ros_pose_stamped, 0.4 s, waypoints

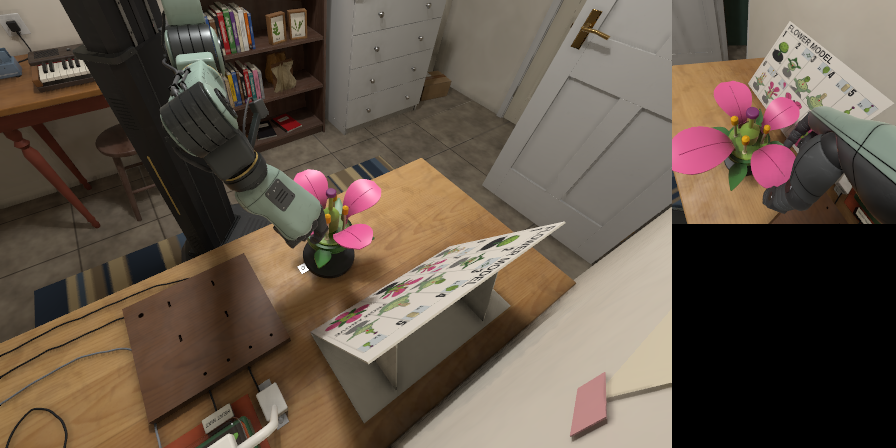R 454 -412 1010, -15 26 -96, 95 -24 -21, 50, tips 19 8 149, 19 101 150, 8 54 76, -13 52 68. Base. Camera 591 -754 1470, -10 62 -78, 98 21 4
pose: {position: {x: 0.4545, y: -0.4124, z: 1.0102}, orientation: {x: -0.786, y: -0.600, z: -0.019, w: 0.148}}
gripper: {position: 0.0499}
thumb: {thumb_x: 0.0195, thumb_y: 0.0084, thumb_z: 0.1486}
index: {index_x: 0.0192, index_y: 0.1011, index_z: 0.1499}
middle: {middle_x: 0.0083, middle_y: 0.0538, middle_z: 0.0760}
ring: {ring_x: -0.0133, ring_y: 0.0518, ring_z: 0.0677}
base: {forward: 0.0000, left: 0.0000, turn_left: 0.000}

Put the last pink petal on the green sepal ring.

pose: {position: {x: 0.4540, y: -0.4125, z: 1.0296}, orientation: {x: -0.786, y: -0.600, z: -0.019, w: 0.148}}
gripper: {position: 0.0488}
thumb: {thumb_x: 0.0200, thumb_y: 0.0090, thumb_z: 0.1486}
index: {index_x: 0.0191, index_y: 0.1026, index_z: 0.1499}
middle: {middle_x: 0.0083, middle_y: 0.0528, middle_z: 0.0842}
ring: {ring_x: -0.0133, ring_y: 0.0486, ring_z: 0.0770}
